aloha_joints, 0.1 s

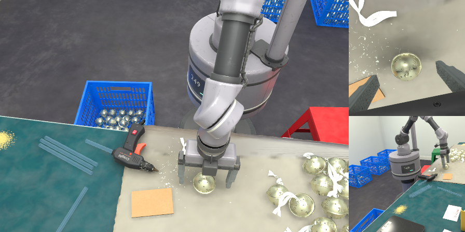R joints -39 36 103 -9 41 -20, 412 310 58, 7 7 -99, -74 68 0, 110. Torso joints 32. Camera 646 492 744, -35 -47 -81, -80 60 0
[-0.676, 0.627, 1.803, -0.164, 0.708, -0.348, 1.00, 0.032]

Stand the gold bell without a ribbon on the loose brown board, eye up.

[-0.675, 0.671, 1.824, -0.142, 0.630, -0.329, 0.84, 0.032]
